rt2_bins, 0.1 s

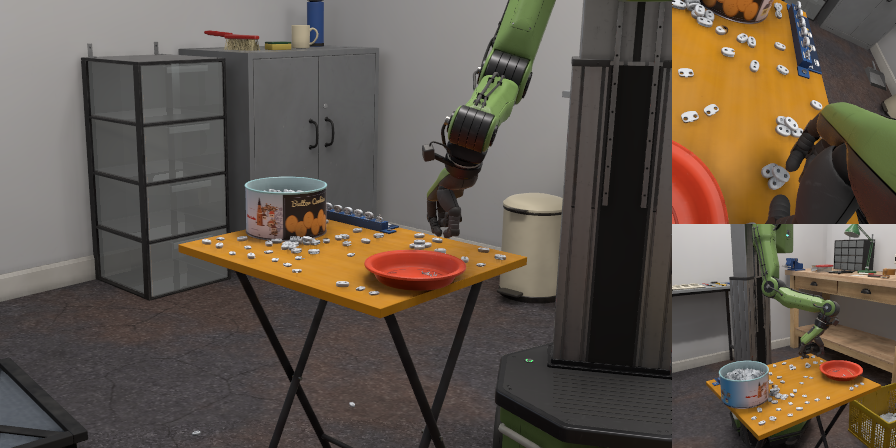R 390 -343 39, 14 9 -99, -86 -49 -17, 15, tips 18 26 107, 17 68 108, 7 43 74, -10 40 66. Base. Camera 1916 -168 444, -94 -23 -24, -24 97 1

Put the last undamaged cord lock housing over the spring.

0 128 137 128 123 134 107 216 128 128 128 128 128 128 128 128 128 128 128 128 128 128 128
